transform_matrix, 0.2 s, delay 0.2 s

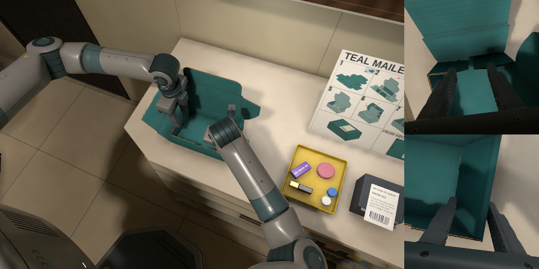R 597 -59 41, 23 15 -96, 27 -96 -8, 50. L 585 134 77, 1 0 -100, 97 24 0, 51. Base. Camera 282 -291 934, 31 33 -89, 61 -79 -9
right matrix: 0.935 0.270 0.229 0.597 0.241 -0.959 0.147 -0.059 0.259 -0.082 -0.962 0.041; gripper: 0.050
left matrix: -0.240 0.971 0.006 0.585 0.971 0.240 -0.004 0.134 -0.005 0.005 -1.000 0.077; gripper: 0.051
base: 0.000 0.000 0.000

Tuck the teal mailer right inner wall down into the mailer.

right matrix: 0.935 0.247 0.254 0.599 0.238 -0.969 0.067 -0.058 0.262 -0.002 -0.965 0.030; gripper: 0.051
left matrix: -0.243 0.970 -0.001 0.585 0.970 0.243 0.001 0.136 0.001 -0.001 -1.000 0.065; gripper: 0.053
